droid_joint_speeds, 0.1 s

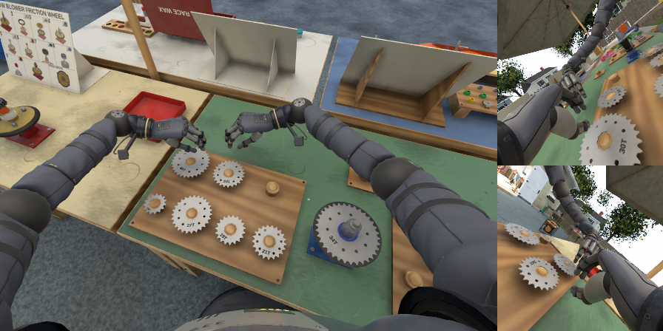R joints 53 20 -58 54 125 -65 -92, 585 -1 79, -1 56 -83, -7 82 56, 20, tips 15 29 124, 24 64 125, 6 64 125, -10 40 65, -21 39 59. L joints 52 32 -59 55 134 -71 -98, 582 119 79, 1 -57 -82, 4 82 -56, 20, tips 16 -29 124, 24 -64 126, 6 -64 125, -10 -41 66, -21 -39 60. Torso joints 750. Base. Head -5 55. Camera 122 -6 621, 57 -5 -82, -8 -100 0

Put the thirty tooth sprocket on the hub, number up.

[0.00, 0.01, 0.01, 0.00, 0.01, -0.01, -0.01, 0.79, 0.000, 0.000, 0.000, 0.000, 0.000, 0.000, 0.000, 0.000, 0.000, 0.000, 0.000, 0.000, 0.000, 0.000, 0.000, 0.00, 0.00, -0.01, 0.02, -0.01, 0.02, 0.01, 0.79, 0.000, 0.000, 0.000, 0.000, 0.000, 0.000, 0.000, 0.000, 0.000, 0.000, 0.000, 0.000, 0.000, 0.000, 0.000, 0.000, 0.000, 0.000, 0.44, 0.00, 0.00]
